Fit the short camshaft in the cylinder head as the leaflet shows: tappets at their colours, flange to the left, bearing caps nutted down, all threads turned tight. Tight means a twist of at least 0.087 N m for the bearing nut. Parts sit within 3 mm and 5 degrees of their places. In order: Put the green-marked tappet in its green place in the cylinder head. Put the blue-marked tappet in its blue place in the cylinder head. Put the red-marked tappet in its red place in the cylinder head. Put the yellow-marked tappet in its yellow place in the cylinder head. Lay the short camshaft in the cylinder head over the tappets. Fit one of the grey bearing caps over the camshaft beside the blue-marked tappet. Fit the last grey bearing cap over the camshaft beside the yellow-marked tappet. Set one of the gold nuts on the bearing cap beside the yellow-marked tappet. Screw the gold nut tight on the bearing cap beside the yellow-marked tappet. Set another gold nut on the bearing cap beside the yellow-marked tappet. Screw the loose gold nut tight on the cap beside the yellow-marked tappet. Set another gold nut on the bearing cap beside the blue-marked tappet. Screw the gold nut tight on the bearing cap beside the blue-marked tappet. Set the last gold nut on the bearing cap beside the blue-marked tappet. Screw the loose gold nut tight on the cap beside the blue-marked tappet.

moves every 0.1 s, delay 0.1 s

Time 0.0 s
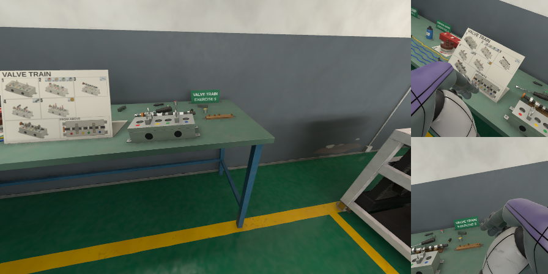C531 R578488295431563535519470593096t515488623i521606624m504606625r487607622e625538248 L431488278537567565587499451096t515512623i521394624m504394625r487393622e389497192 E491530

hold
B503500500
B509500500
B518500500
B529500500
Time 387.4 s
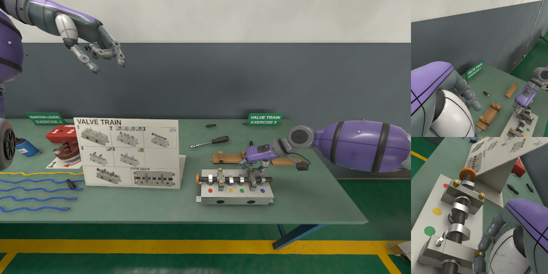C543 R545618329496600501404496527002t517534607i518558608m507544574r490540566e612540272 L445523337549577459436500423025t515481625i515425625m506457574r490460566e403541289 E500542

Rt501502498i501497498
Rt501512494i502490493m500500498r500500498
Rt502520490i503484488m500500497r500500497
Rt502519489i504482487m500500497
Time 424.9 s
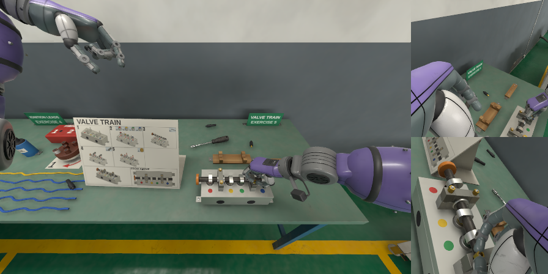C543 R545617316497600502432496573000t517535606i523554608m507545563r490543556e620542257 L445523337549577459436500423025t515481625i515425625m506457574r490460566e403541289 E500542

R500500499501543500500
R500500499501547500500
R500500499501550499500e480523529
R500500499500551499500
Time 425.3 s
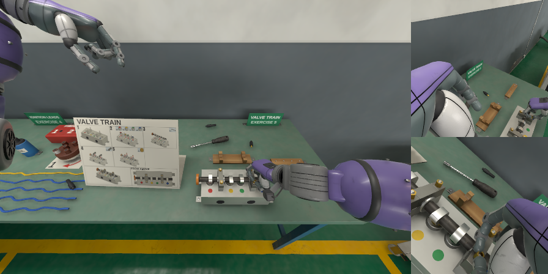C543 R546617315499600504488496599000t517535606i523554608m507545563r490543556e618549259 L445523337548577459436500423025t515481625i515425625m506457574r490460566e403541289 E500542

R499500499500545499500
R499500499500537499500
R499500500500526499500
R499500500500513499500t504510495i498490493
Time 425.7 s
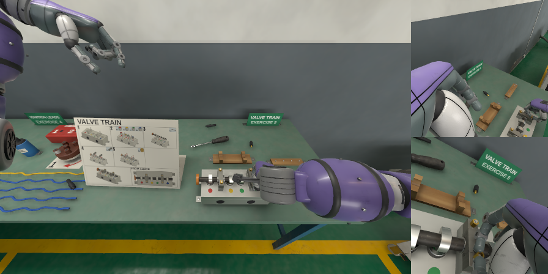C543 R546617315502600504544495590000t517535606i523554608m507545563r490543556e608558272 L445523337548577459436500423025t515481625i515425625m506457574r490460566e403541289 E500542

hold
R499500500500501499500i499491494
Rt503509495i502492495
hold
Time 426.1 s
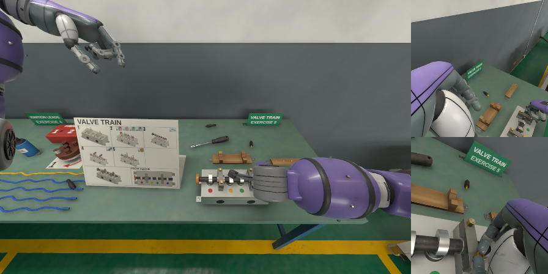C543 R546617315503600504551495586000t519534607i519555608m507545563r490543556e605561274 L445523337549577459436500423025t515481625i515425625m506457574r490460566e403541289 E500542

R499500501t501506497i500494496
R499500501499498500500t500502499i500498499e502495501
R499500501500494500500t500499500i500501500e505493499
R500500501500486500500t500498500i500501500
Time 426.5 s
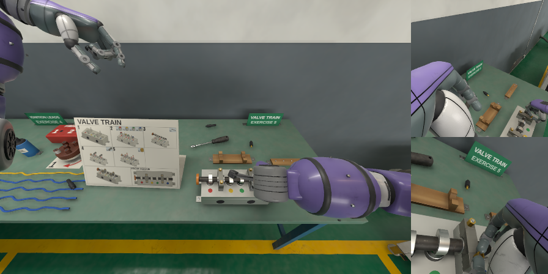C543 R546617315502600504549495587001t519534606i520555608m507545563r490543556e605560274 L445523337549577459436500423025t515481625i515425625m506457574r490460566e403541289 E500542

R500500501500478500500t500497500i500502500
R500499501500467500500t500497501i500502500
R500500500499459500500t499494500i499508500m500499503r500499502
R500500500499452500500t499497500m500499506r500498506
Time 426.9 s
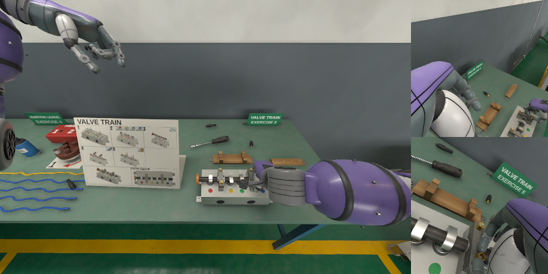C543 R546617316501600505523495597005t519531607i520557609m507545563r490543556e612555268 L445523337549577459436500423025t515481625i515425625m506457574r490460566e403541289 E500542

R500500501500450501500t499500499i499505499r500497507
R500501500500454501500t499502500i499502499m500500506r500498506e514477480
R500501500500457501500m499500505r500499504
R500500501500461501500i499500500m499500505r500500503
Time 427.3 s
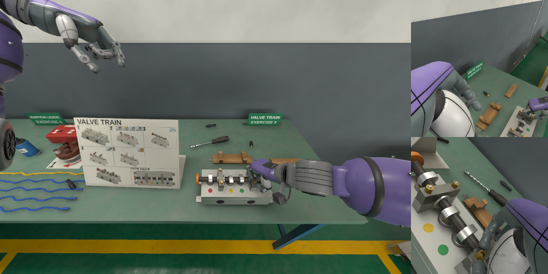C543 R546617315499600504458496591010t518529606i518564608m507544569r490540563e620546257 L445523337549577459436500423025t515481625i515425625m506457574r490460566e403541289 E500542

R500499502500466501500e500482506
R500499502500469501500
R499500502500469500500
R499501501500469500500
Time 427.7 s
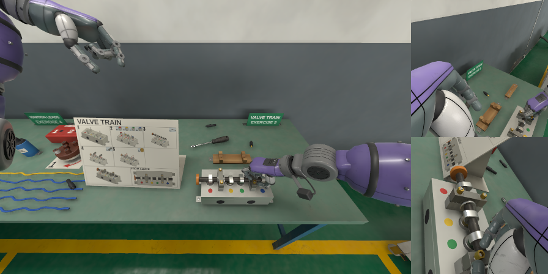C543 R546617316497600503416496555009t518530607i517565608m506543574r490540566e620539259 L445523337549577459436500423025t515481625i515425625m506457574r490460566e403541289 E500542

R499500500500469500500
R499500499499465500500
R498500499499459500500
R497500499499452501500e479507532
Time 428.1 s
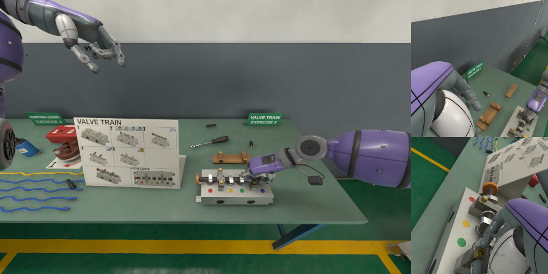C543 R545617316496600500401496512009t518530607i517565608m506543574r490540566e617540265 L445523337549577459436500423025t515481625i515425625m506457574r490460566e403541289 E500542

R497500500500449501500
R498500500500449501500
R499501499500449500500e467504536
R499500499500450499500
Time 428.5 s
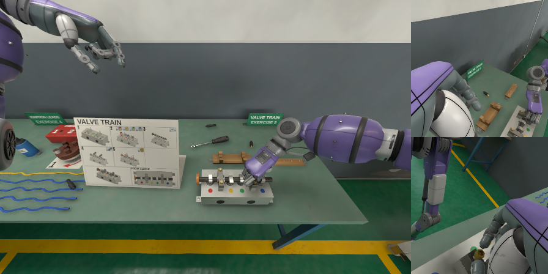C543 R544617315495600497417495445009t518530607i517565608m506543574r490540566e607543278 L445523337548577459436500423025t515481625i515425625m506457574r490460566e403541289 E500542

R499500499500449499500
R500501498500449499500e465500528
R500501498500450499500
R500501499500450500500e470495520
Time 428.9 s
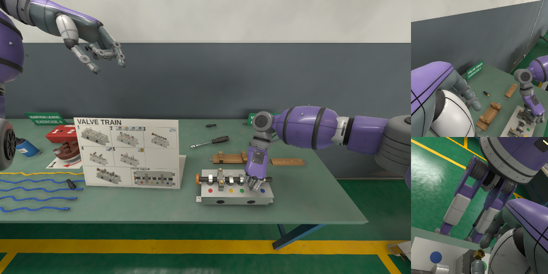C543 R544617315498600495464495407009t518530607i517565608m506543574r490540566e594544291 L445523337548577459436500423025t515481625i515425625m506457574r490460566e403541289 E500542

R501501499500453500500
R501501499501456499500
R501501499501465499500
R500501500500478500500e490495505
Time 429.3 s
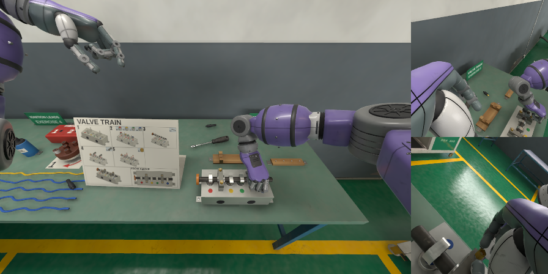C543 R545617314501600495530495405009t518530607i517565608m506543574r490540566e584542297 L445523337549577459436500423025t515481625i515425625m506457574r490460566e403541289 E500542

R500501500500489500500
hold
hold
R500500500
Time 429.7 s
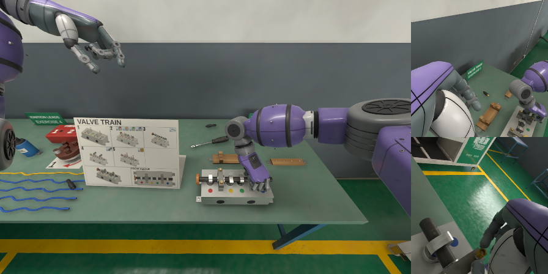C543 R545618314503600496549495413009t518530607i517565608m506543574r490540566e581541298 L445523337549577459436500423025t515481625i515425625m506457574r490460566e403541289 E500542

Rt500504500i501495500
Rt500505500
Ri501495500
Ri500495500
Rt500501500i500495500
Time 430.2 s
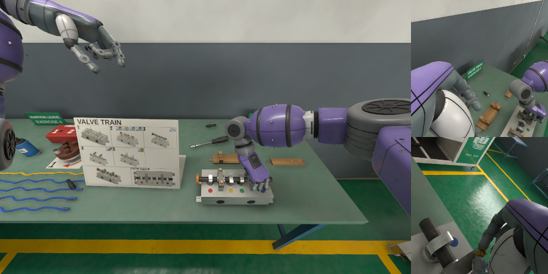C543 R545618314502600496549495413002t518534607i519560608m506544574r490540566e581541298 L445523337549577459436500423025t515481625i515425625m506457574r490460566e403541289 E500542

Rt500501500i500497500
Rt500502499i500500499
Rt500503500
Rt500501499i501496498
Rt501504497i502492496m500500497r500500497
Rt501507495i502489495
Rm500500497r500500497
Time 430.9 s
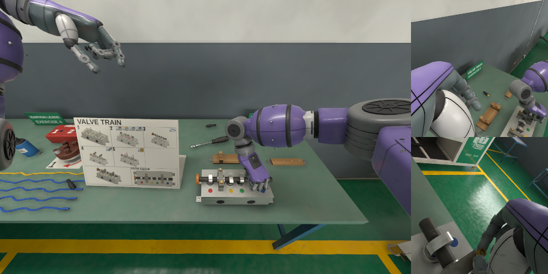C543 R545618314502600496549495413000t518536606i519557608m506544573r490540564e581541299 L445523337549577459436500423025t515481625i515425625m506457574r490460566e403541289 E500542

R500500501500503500500t501507496m501500497r500500497
R500499501500511500500m501500497
R500499501500523500500m500500497r500500497
R500500501500534500500i501491495m500500497r500500497
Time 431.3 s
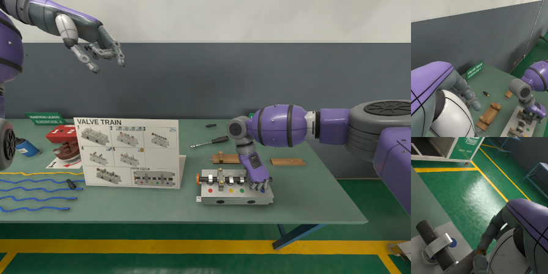C543 R545618314502600496540495408000t518536605i519556608m507544569r490540561e582542298 L445523337549577459436500423025t515481625i515425625m506457574r490460566e403541289 E500542

R500500502500543500500e519504489
R500500502500548500500m500500497r500501498
R500499502500550500500
R500500502500551500500m500500497r500501498e533501477
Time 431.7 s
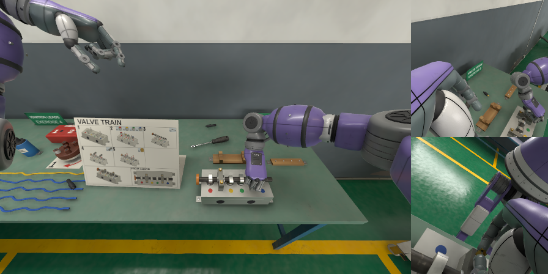C543 R544618315500600495489496401000t518536605i519556608m507544566r490541558e589544294 L445523337549577459436500423025t515481625i515425625m506457574r490460566e403541289 E500542

R501500502500550500500
R501499502500551500500e536497470
R501499501501551501500m500501499r500502499
R501500501501552501500e534494463
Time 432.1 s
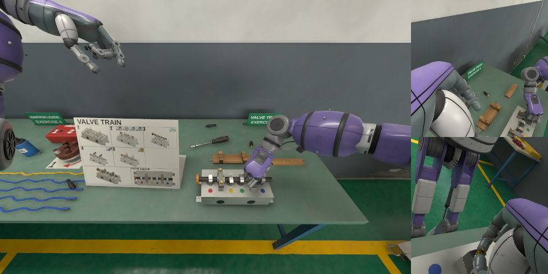C543 R544618315498600496427496431000t518536605i519556607m507544563r490541556e602544284 L445523337549577459436500423025t515481625i515425625m506457574r490460566e403541289 E500542

R501499501500550501500
R502500501500551500500
R502500500501548500500
R501499500501541500500e515489476
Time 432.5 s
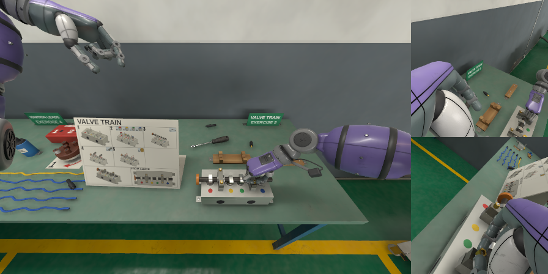C543 R545618316496600500400496506000t518536605i519556607m507545563r490543555e614541269 L445523337549577459436500423025t515481625i515425625m506457574r490460566e403541289 E500542

R501499500501533500500
R501500499500530500500
R500500499500530501500e507505485
R500500499500529501500e506516483
